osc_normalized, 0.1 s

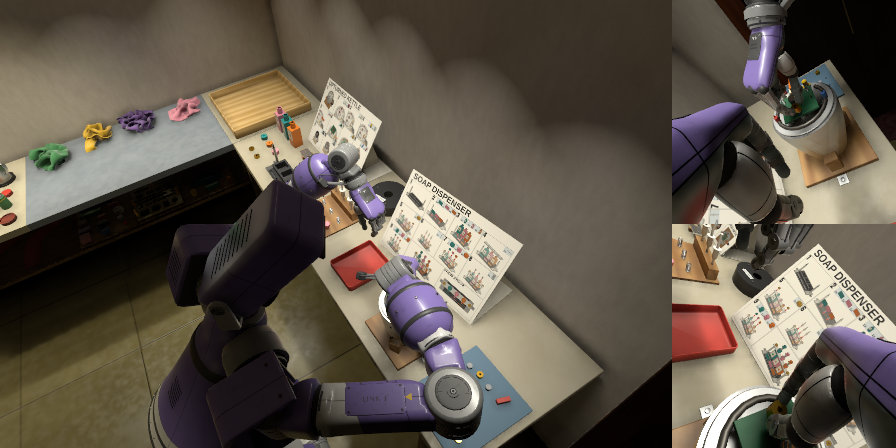R 472 2 203, 0 0 -100, 76 65 0, 4, tips 16 34 124, 16 60 125, 6 45 63, -10 43 56. L 483 173 261, 0 0 -100, -17 98 0, 10, tips 15 -29 124, 16 -65 125, 7 -43 74, -10 -41 65. Base. Camera 109 -510 1151, 25 63 -74, 87 -48 -11

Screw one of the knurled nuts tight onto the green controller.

[-0.001, -0.001, -0.011, 0.000, 0.000, 0.000, 1.00, 0.000, 0.000, 0.000, 0.000, 0.000, 0.000, 0.000, 0.000, 0.000, 0.000, 0.000, 0.000, 0.000, 0.000, 0.000, 0.000, 0.000, 0.000, 0.80, 0.000, 0.000, 0.000, 0.000, 0.000, 0.000, 0.000, 0.000, 0.000, 0.000, 0.000, 0.000, 0.000, 0.000, 0.000]
